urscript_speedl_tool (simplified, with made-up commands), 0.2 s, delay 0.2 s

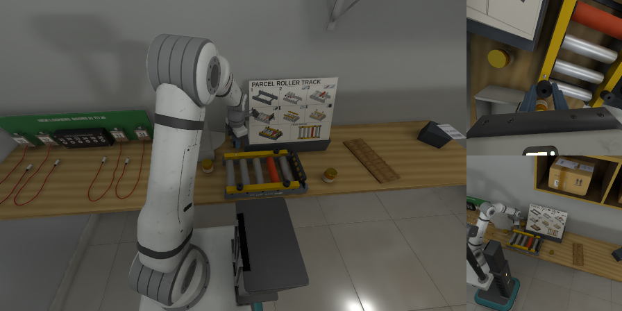R 12 594 565, 0 100 0, 46 0 -89, 28. Base. Head -95 50. Camera 746, 0 77 64, 100 0 0

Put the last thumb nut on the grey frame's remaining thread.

speedl(in_tool([-0.005, -0.001, 0.119, 0.00, 0.00, 0.00]), a=5)
rq_move(255)
set_base([0.000, 0.000, 0.00])
set_head([0.00, 0.00])
